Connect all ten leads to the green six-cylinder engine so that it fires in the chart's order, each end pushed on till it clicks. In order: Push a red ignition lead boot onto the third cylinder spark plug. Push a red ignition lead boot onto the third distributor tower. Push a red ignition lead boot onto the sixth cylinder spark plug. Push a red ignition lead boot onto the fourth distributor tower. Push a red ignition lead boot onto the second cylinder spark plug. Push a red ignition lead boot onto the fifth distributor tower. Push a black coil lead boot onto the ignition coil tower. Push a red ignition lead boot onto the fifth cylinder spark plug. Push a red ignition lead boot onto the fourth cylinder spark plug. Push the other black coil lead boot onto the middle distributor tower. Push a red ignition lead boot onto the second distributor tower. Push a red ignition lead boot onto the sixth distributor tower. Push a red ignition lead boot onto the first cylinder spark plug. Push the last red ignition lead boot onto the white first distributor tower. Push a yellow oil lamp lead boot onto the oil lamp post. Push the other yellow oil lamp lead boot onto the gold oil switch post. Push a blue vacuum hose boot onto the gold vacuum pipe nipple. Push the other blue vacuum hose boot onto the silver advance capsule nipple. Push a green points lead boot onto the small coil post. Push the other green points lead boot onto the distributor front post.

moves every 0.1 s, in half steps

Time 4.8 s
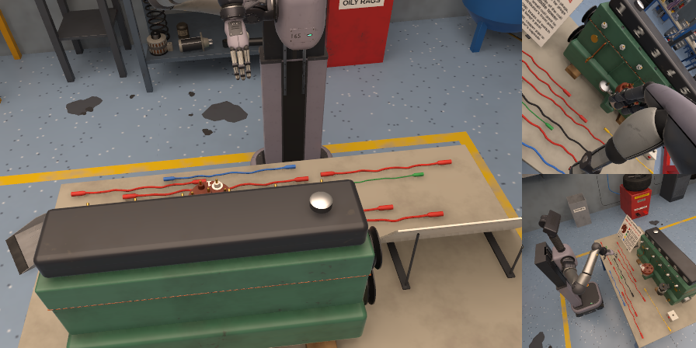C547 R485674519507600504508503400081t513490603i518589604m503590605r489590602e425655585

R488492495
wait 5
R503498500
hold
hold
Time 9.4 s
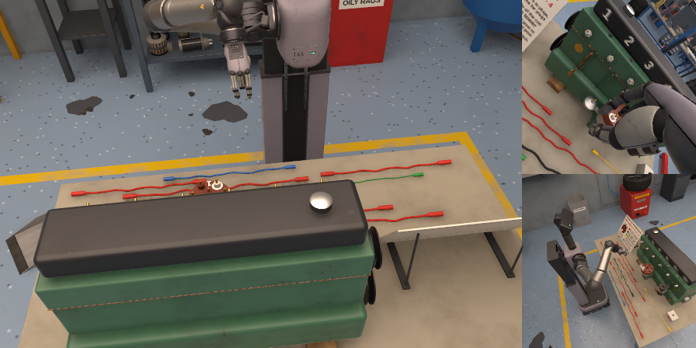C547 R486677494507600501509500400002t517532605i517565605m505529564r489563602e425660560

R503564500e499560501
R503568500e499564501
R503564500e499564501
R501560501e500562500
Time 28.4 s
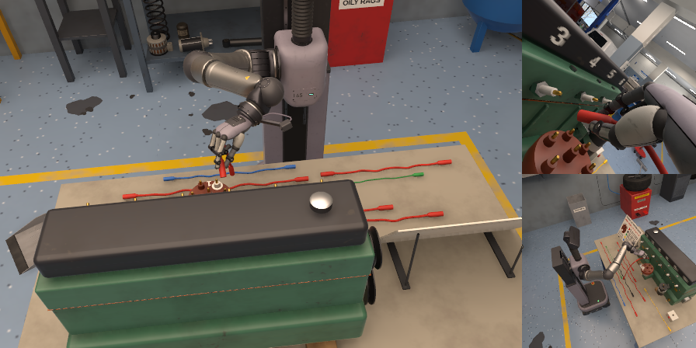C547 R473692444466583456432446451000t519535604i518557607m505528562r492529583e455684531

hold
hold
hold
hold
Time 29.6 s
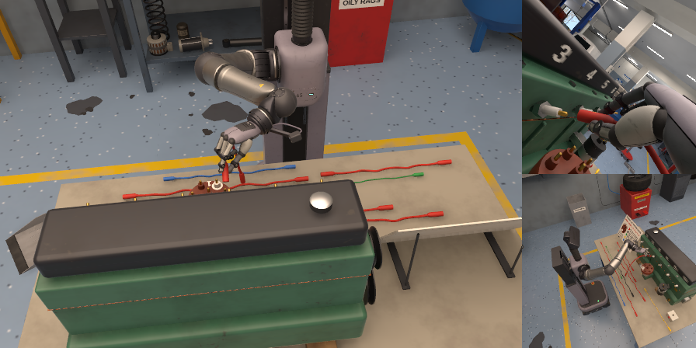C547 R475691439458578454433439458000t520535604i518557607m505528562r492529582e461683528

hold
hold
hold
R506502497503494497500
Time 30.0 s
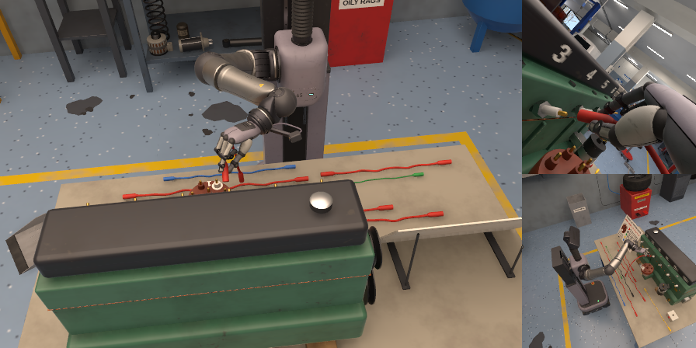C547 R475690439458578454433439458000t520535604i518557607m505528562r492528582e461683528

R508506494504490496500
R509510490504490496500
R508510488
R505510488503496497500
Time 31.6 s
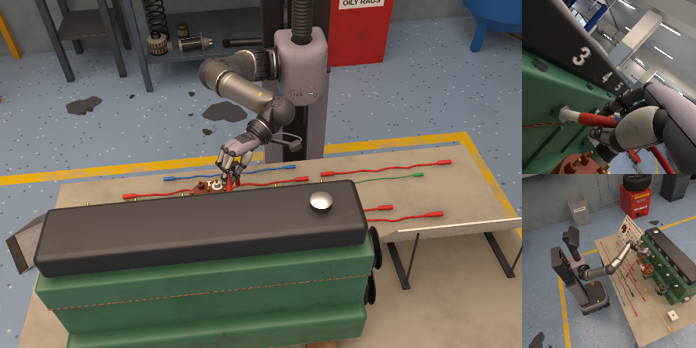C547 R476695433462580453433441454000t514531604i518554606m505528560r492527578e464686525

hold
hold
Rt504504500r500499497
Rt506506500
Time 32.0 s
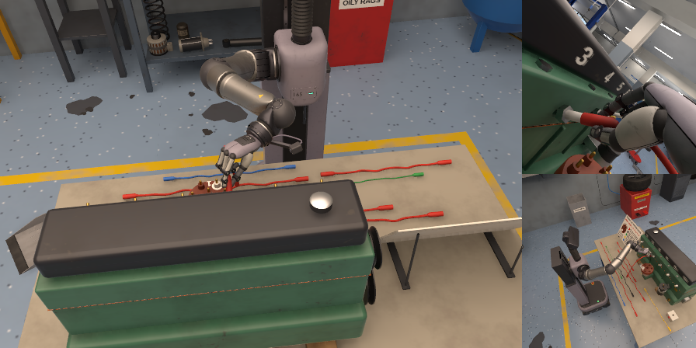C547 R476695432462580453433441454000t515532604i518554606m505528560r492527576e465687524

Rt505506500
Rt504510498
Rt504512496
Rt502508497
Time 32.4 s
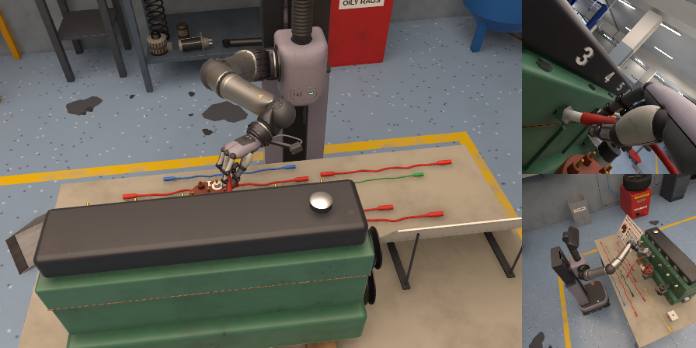C547 R476695432462580453433441454000t517532606i518554606m505528560r492527575e465687524

R505514486
R505510491
R504506496
R504502501
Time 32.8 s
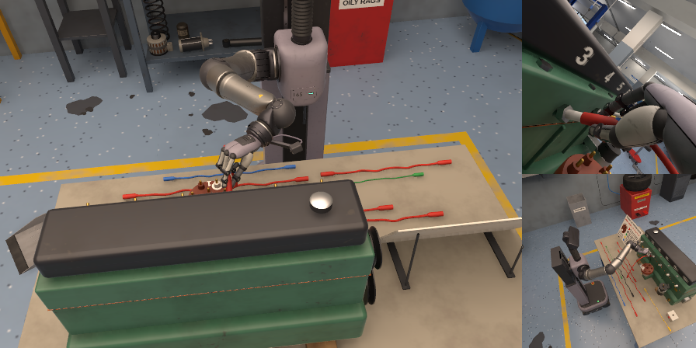C547 R476695432463580453433441454000t517532605i518555606m505528560r492527575e465687524

R505498507
R505496510
R505494513
hold
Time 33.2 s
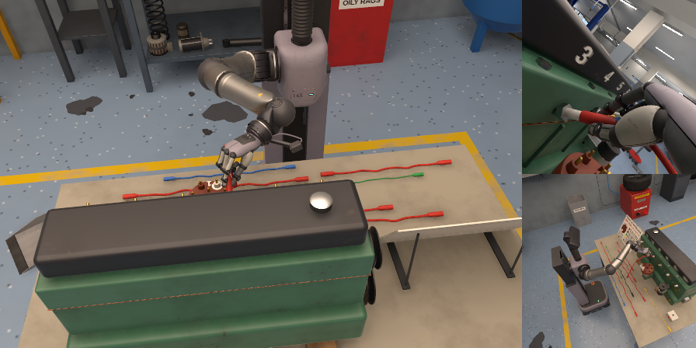C547 R476695433463580453433442453000t518533605i518556607m505528560r492527576e463686525

Rt499502499
Rt498503498
Rt497502498
hold
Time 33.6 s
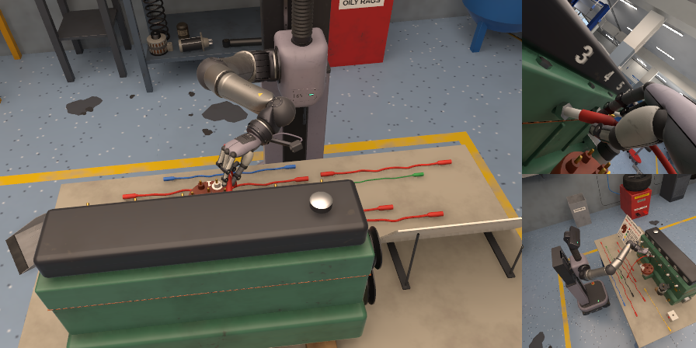C547 R477695434463580453433442453000t517533604i518556607m505528561r492528576e463686525

Rt500503498
Rt505492500i500504500r500504505
Rt505491500i500505500r499504505
Rt506488501i500505500r499504505
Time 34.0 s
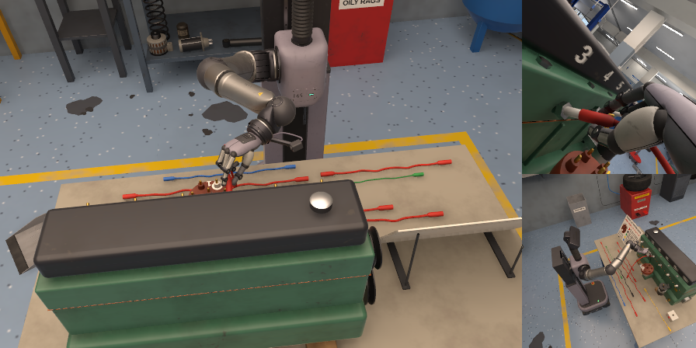C547 R477695434463580453433442453004t519528604i518560607m505529563r492530580e463685526

Rt501490501i500503500r499504505
Rt498494501i500499500r500505505
Rt496496500i500499499r500505505
Rt497498500i499500499r499505505
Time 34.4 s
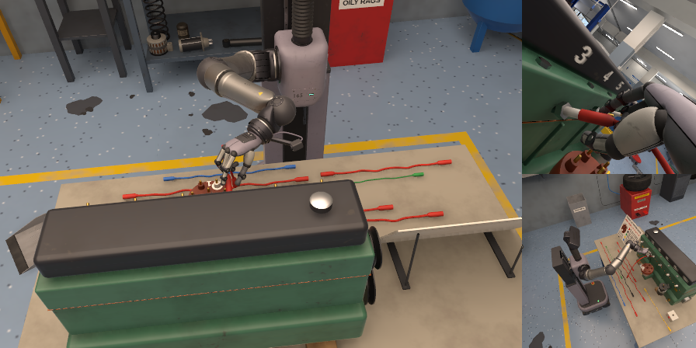C547 R477695434463580453433442453013t519519605i518561607m505529564r491534585e463685526

Rr499505505
Rt499499500i499500499r500506505
Rr500506504
Rr500506504
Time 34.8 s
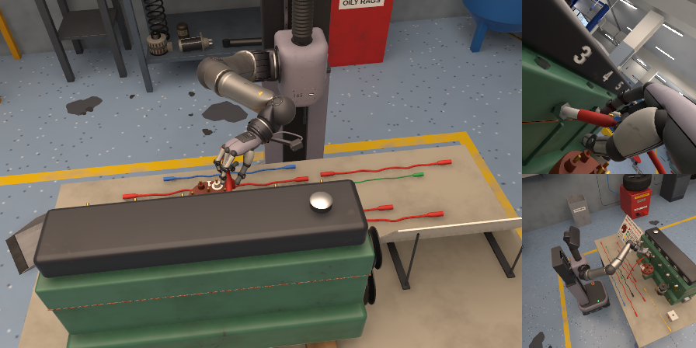C547 R477695434463580453433442453015t518518605i517561606m505529564r491540591e463685526

Rr500507504
Rr499507504
Rt500499500r499507503
Rr499507503
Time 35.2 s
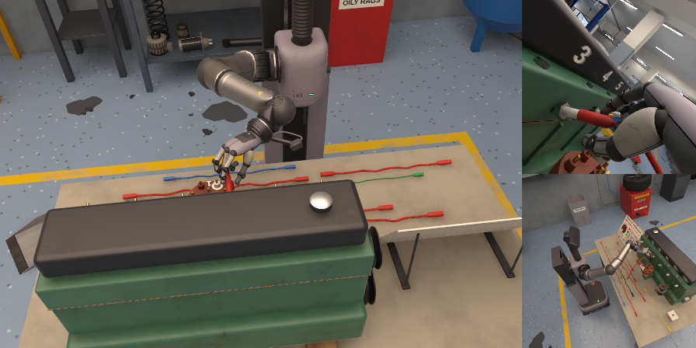C547 R477695434463580453433442453015t517518604i517561605m505529564r490549596e463685526

Rr500507503
Rr500506502
Rr500505502
hold
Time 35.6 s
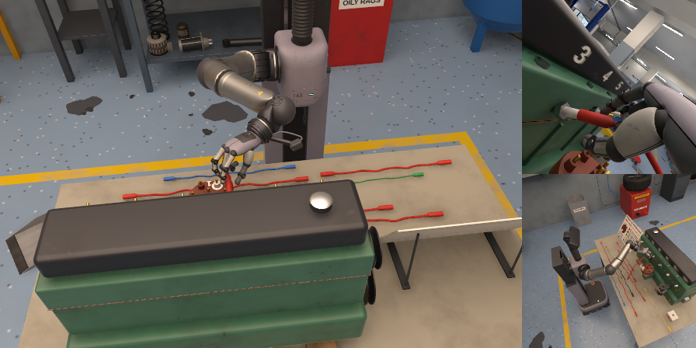C547 R477695434463580453433442453015t517517604i517561605m505529564r490557599e463685526

Rr500502502
Rr500502502
hold
Rr500503501
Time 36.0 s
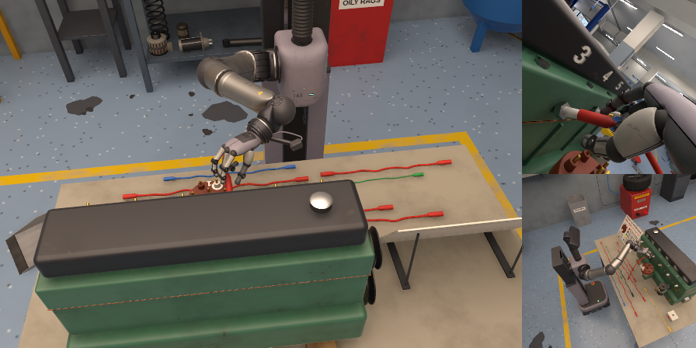C547 R477695434463580453433442453015t517517604i517561605m505529564r490560601e463685526

Rr500502501
hold
hold
hold
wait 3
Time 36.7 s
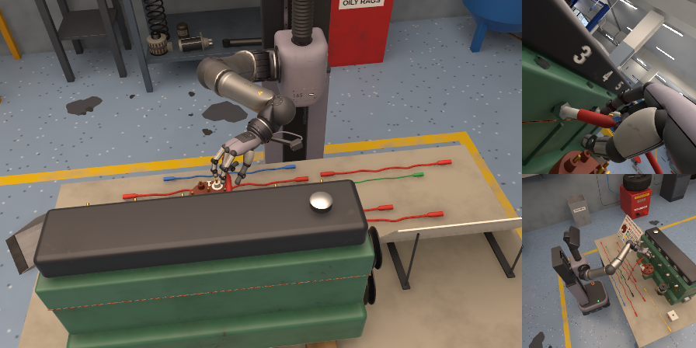C547 R477695434463580453433442453015t517517604i517561605m505529564r490562602e463685526

hold
R504494501
R507492501
R514482502
R523474505
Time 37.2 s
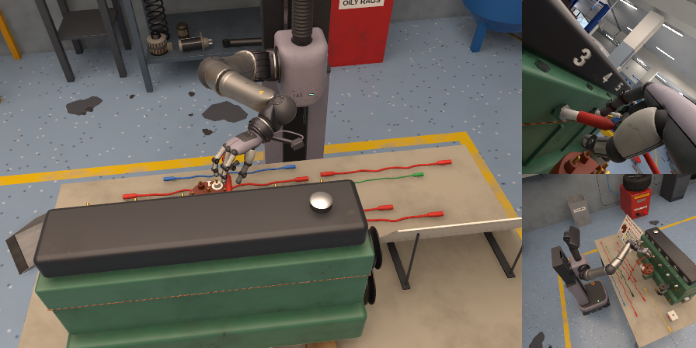C547 R477694434463580453433442453015t517517604i517561605m505529564r490562602e463685526

R534460504
R543452507
R536458505
hold
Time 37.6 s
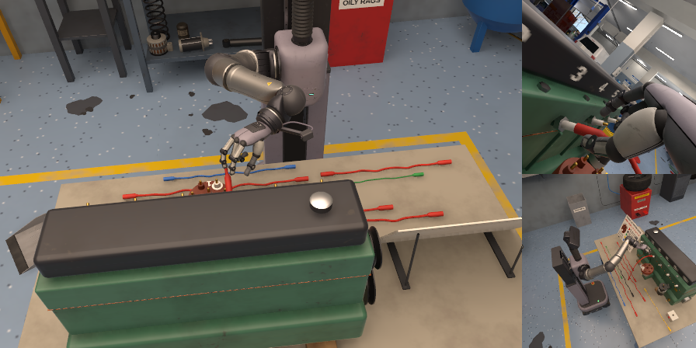C547 R482688434463580454433442453015t517517604i517561605m505529564r490562602e468682525

hold
hold
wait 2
Rt499497501i501504501m500500504r500499500
Rt498489502i501514502m499507520r500489494
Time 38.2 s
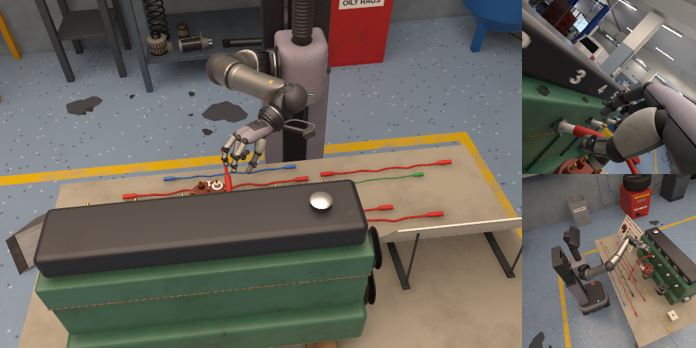C547 R483687435463580453433442453016t517517605i517561605m505529564r490562602e470682525

R501498501t497481500i502520501m499526535r501475480
Rt496477498i502523498m501552535r502474463
Rt497482497m501547522r501485464
Rm501532507r501496475
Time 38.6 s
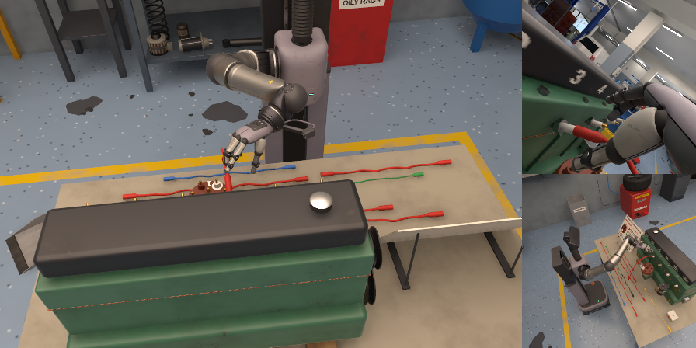C547 R483687435463580453433442453073t513493604i520586605m505572606r491533568e470682525

Ri500503499m500518500r501500489
Rr500500495
R503498506501498501500t500504501i500496501m500496499
R500498527508492510500t500512501i500488501m500490499
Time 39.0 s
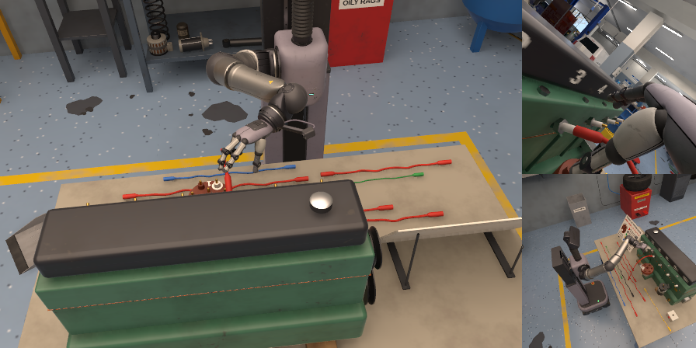C547 R483687435463580454433442453081t513490603i520588605m505587606r491534556e470682525

R498498550516484518500t500514501i500487501m500489500e450494525
R495500571522476523500t500513500i500489500m500488500
R494502578527472527500t500511500i500490500m500488500
R496514575528470528500t500513500i500490500m500488500
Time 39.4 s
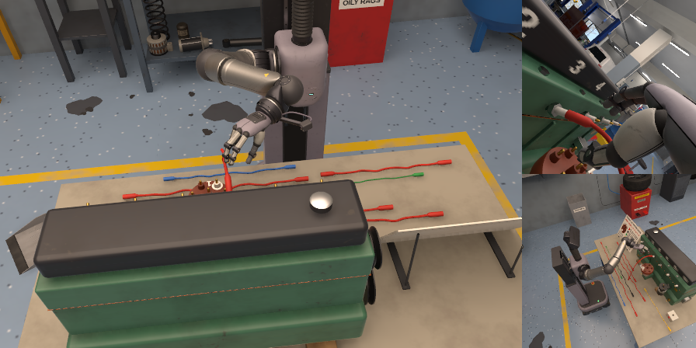C547 R483687443459581457445441441053t513506604i520573606m505572605r491534556e461680530

R499526569530472527500t500513500i500490500m500488500
R500542559531472528500t500510500i500490500m500495500
R500556554532472527500t500503500i500494500m500495500
R501562550532470527500t500503500i500496500m500497500e454520521
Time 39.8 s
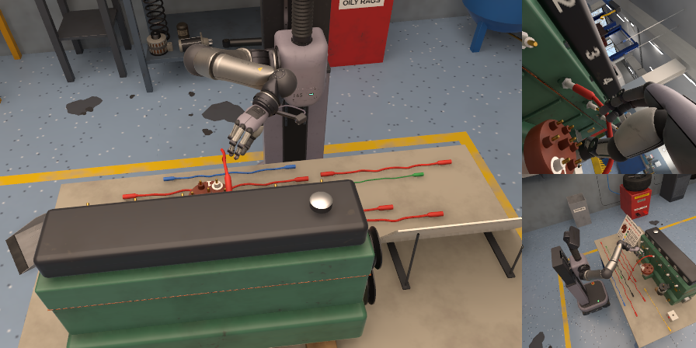C547 R482692453453580463464445425030t513518605i520561606m505562605r491534556e453680535

R502568548532472524500t500504499i500496499m500496499r500500499
R504568547532472524500t500502500i500499500m500498500
R504570547532472524500
R502568545534472523500i500501500
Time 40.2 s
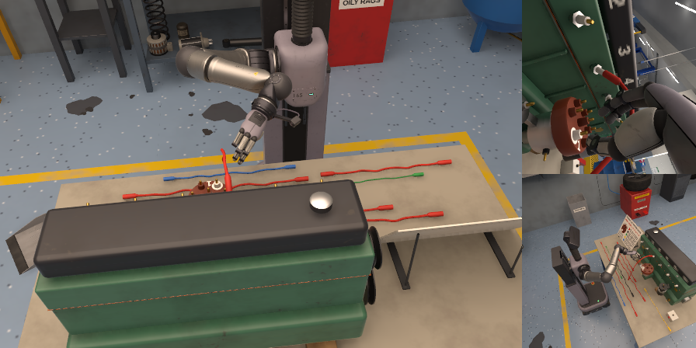C547 R482703460448579469484455412026t513520604i520559606m505559605r491534555e446684538

R501570547535472524500
R501570547536472522500
R501568547536472522500
R502568545535472521500e475522512
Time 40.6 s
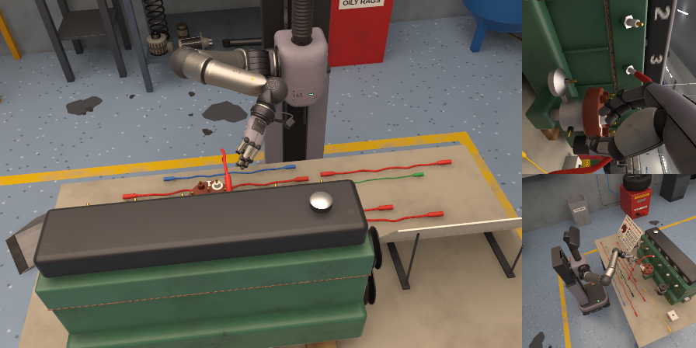C547 R482713467443578475500469405026t513520605i520559605m505559605r491534555e442686541

R502568545536472520500e476524511
R502570545536472520500e479524508
R501570547538472518500e482522508
R501570547538474518500e483518506
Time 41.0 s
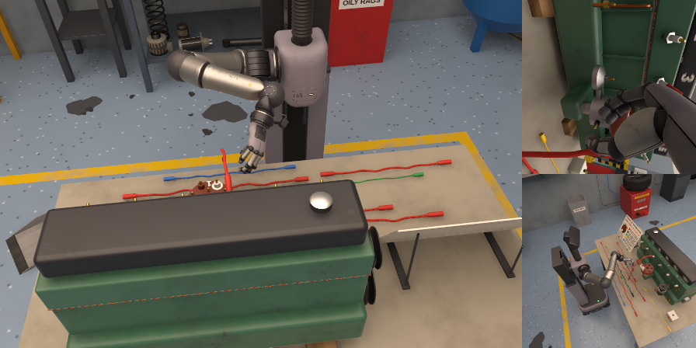C547 R481725474437575481519492402026t513520605i520559605m505559605r491534555e439690542

R501570547539474517500e487518505
R502570545539474517500e490516502
R502566545536474517500e493516502
R502548534526482513500e494512500
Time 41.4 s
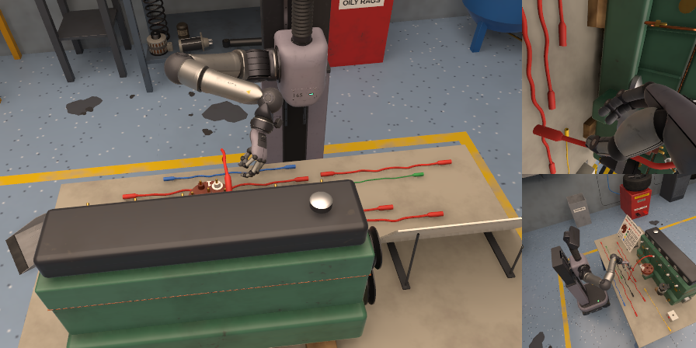C547 R481736482433573487532514406026t513520605i520559605m505559605r491534555e437692543

R502528521517490508500
hold
hold
hold
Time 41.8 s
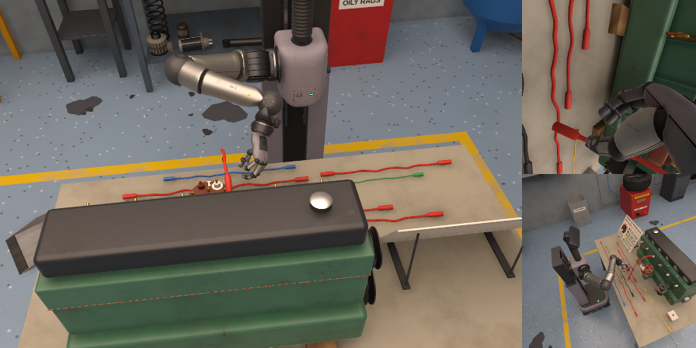C547 R481739484431571490536522409026t513520605i520559605m505559605r491534555e436693543

hold
hold
hold
R501498499
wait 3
R492516500t500498500i500502500m500503500
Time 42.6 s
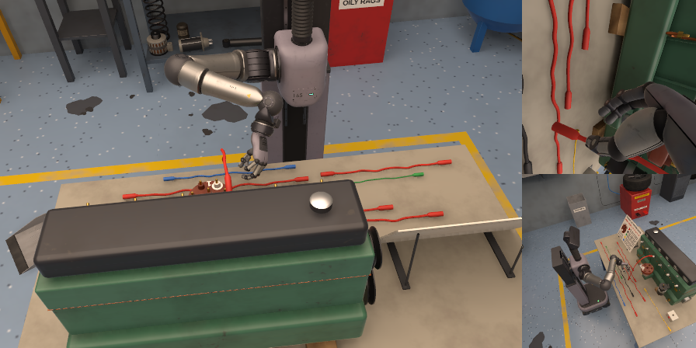C547 R481739484431571490536522409026t513520605i520559605m505559605r491534555e437693543

R482534499499500499500
R473548500497500497500
R469554499497502497500
R469550499497502497500
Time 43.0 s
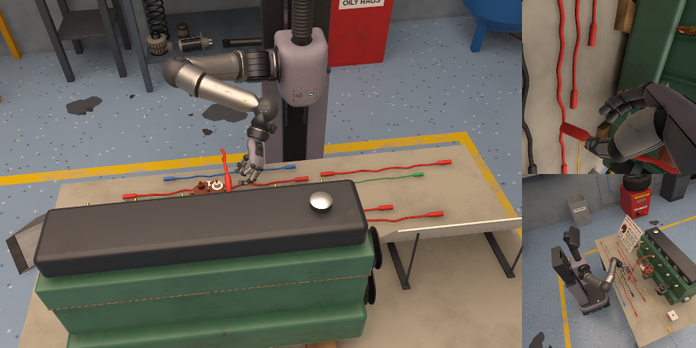C547 R478745484431572489536521409030t513518605i520561605m505561605r491534555e434696544

R472544498
R473532497
R474522496
R474516496
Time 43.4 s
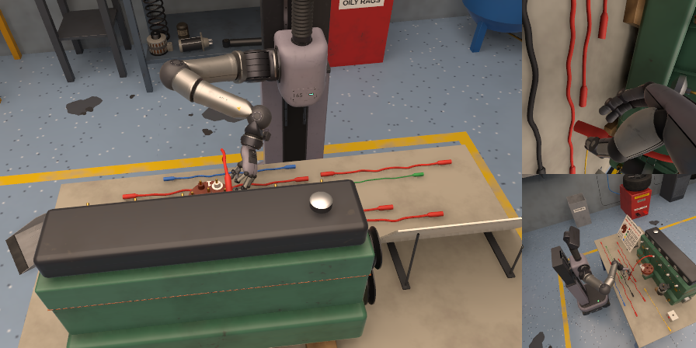C547 R474751483432572489535520409030t513518605i520561605m505561605r491534555e431700547

R476512494
hold
R491504498
hold
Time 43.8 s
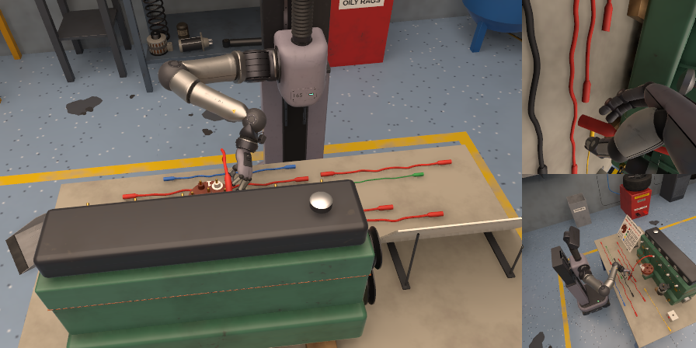C547 R470753482432572489535520409030t513518605i520561605m505561605r491534555e430702548

hold
hold
Rt501507500i498494500m498494500r500498495
Rt501515499m498492500
Rt501515499i499494500m499492500
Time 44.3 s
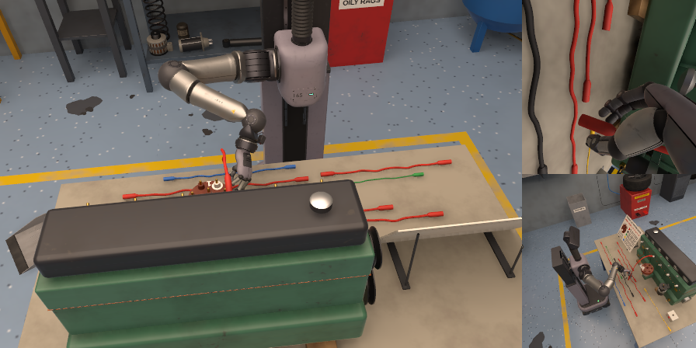C547 R470753482432572489535520409021t513524605i518557605m503557606r491532552e430702548

Rt501512499i499494500r500499498
hold
Rt501510498i499493499m500497499
Rt501515496i500491499m500496499
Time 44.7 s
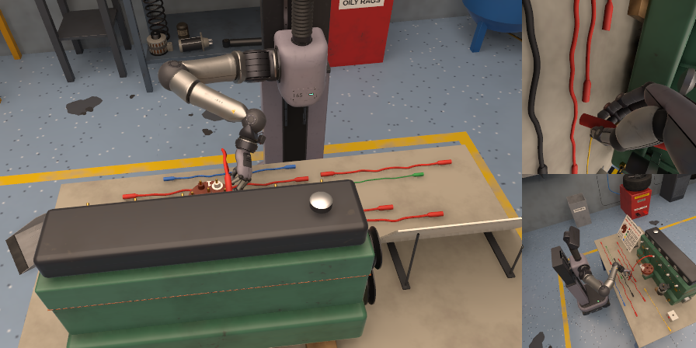C547 R470753482432572489535520409010t514532605i517554606m503554606r491532550e430702548

Rt501519493i500491498m500495498
Rt501520492m500494497
Rt500518492m501492496
Rt500517493m501491496
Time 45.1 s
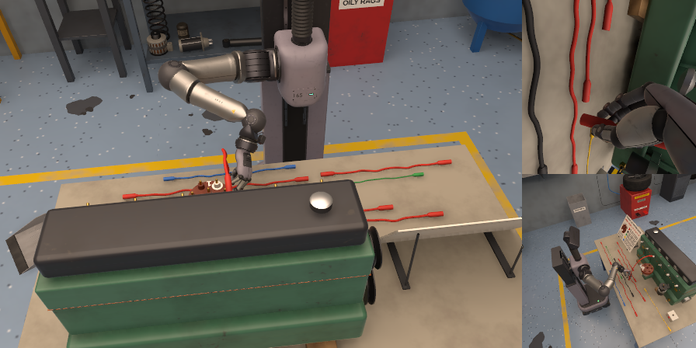C547 R470753482432572489535520409008t514534605i518555607m503554606r491532550e430702548

hold
hold
R503476497504488493500
R504452493508476485500
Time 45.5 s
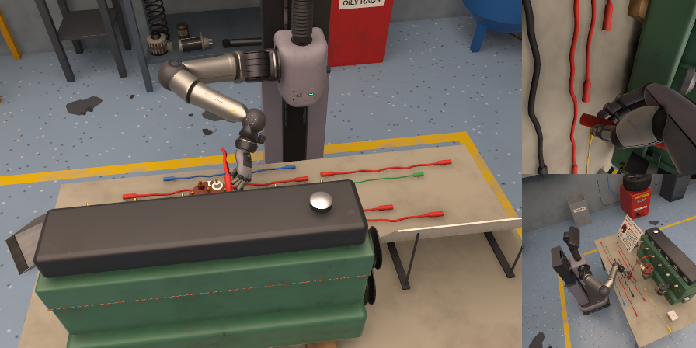C547 R470753482432573489536520409008t514534605i518555607m504554606r491532550e429702549

R502430489512464481500
R502422489512460478500
R504420487512456478500
R504418487510456480500
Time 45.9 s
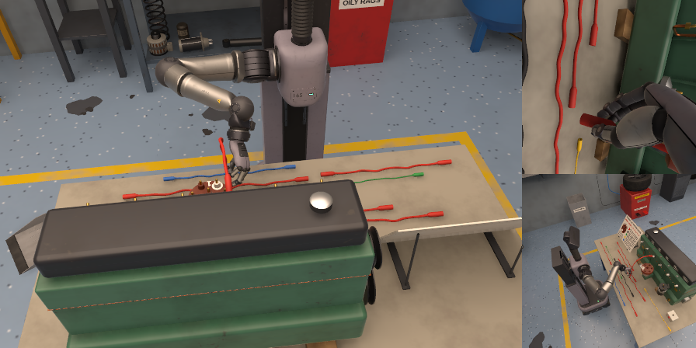C547 R470744481442579483553521417008t514534605i518555607m504554606r491531550e426703555

R504418487509454481500
R504418487506454481500
R504420487505454483500
R504420487502454483500
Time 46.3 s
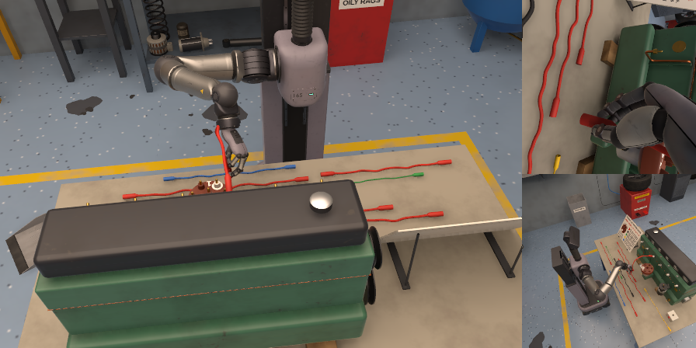C547 R471730478457587473575517436008t514534605i518555607m504554606r491531549e425703558

R504420487501454484500
R504420487499452486500
R504420487498452487500
R504422487498452487500
